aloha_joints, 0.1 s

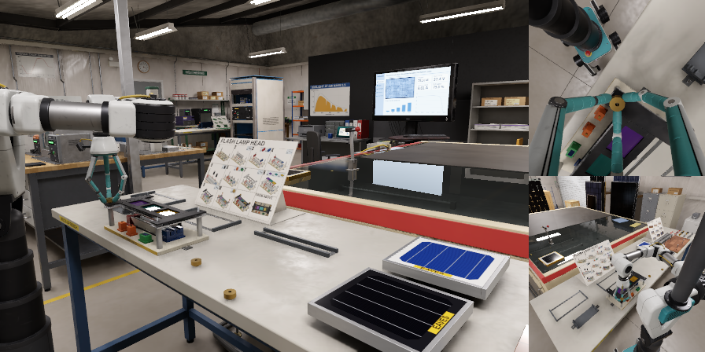R joints 87 13 -85 120 -92 96 -105, 277 68 102, 0 0 -100, 85 52 0, 20, tips 0 -16 199, 15 8 198, -14 9 198. Torso joints 379. Base. Camera 355 -1173 374, 34 92 -18, 94 -35 -2
[1.511, 0.236, -1.483, 2.099, -1.606, 1.671, -1.829, 0.12, 0.000, -0.016, 0.199, 0.015, 0.008, 0.198, -0.014, 0.009, 0.198, 0.379, 0.000, 0.000, 0.000]

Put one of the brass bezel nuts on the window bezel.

[1.509, 0.237, -1.481, 2.100, -1.609, 1.671, -1.166, 0.03, 0.000, -0.011, 0.197, 0.005, 0.006, 0.196, -0.006, 0.003, 0.196, 0.378, 0.000, 0.000, 0.000]
